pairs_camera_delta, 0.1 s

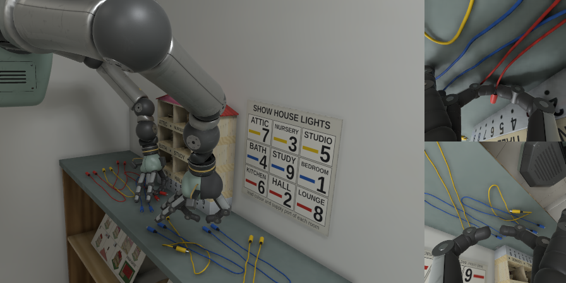R -22 189 911, 0 87 49, -98 -8 16, 13, tips 0 -16 128, 23 103 129, 0 14 131, -23 103 129. L -193 189 1387, 17 98 9, 46 -16 88, 1, tips 0 11 128, 23 -97 134, 0 -8 130, -23 -92 138. Base. Camera 542, 4 -97 -25

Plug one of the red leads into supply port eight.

R: position x=+0 y=+0 z=+0 grip=+1 thumb thumb_x=+0 thumb_y=+0 thumb_z=+0 index index_x=+0 index_y=+0 index_z=+0 middle middle_x=+0 middle_y=+0 middle_z=+0 ring ring_x=+0 ring_y=+0 ring_z=+0 | L: position x=+0 y=-9 z=-2 rotation rx=+0.2 ry=+0.0 rz=-0.2 grip=-1 thumb thumb_x=+0 thumb_y=-1 thumb_z=-1 index index_x=+0 index_y=+6 index_z=+5 middle middle_x=+0 middle_y=+3 middle_z=-2 ring ring_x=+0 ring_y=+6 ring_z=+3 | base forward=+0 left=+0 turn_left=+0.0
